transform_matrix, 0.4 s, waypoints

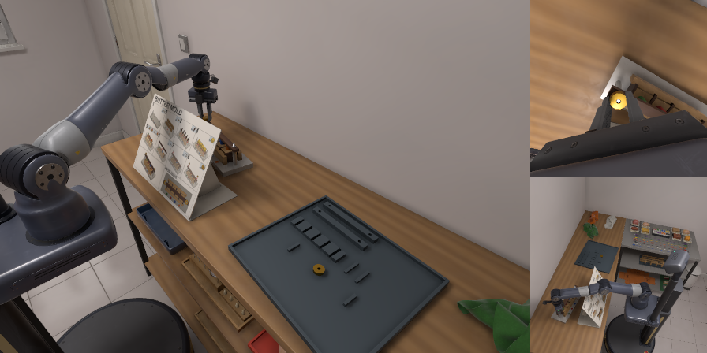R 693 259 120, 0 0 -100, 57 -82 0, 27. Base. Camera 69 -819 649, 55 61 -57, 74 -67 0
matrix: 0.821 0.570 0.004 0.693 0.570 -0.821 0.000 0.259 0.003 0.002 -1.000 0.120; gripper: 0.027
base: 0.000 0.000 0.000

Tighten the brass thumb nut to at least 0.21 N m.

matrix: 0.498 0.867 0.003 0.692 0.867 -0.498 0.001 0.258 0.002 0.002 -1.000 0.121; gripper: 0.037
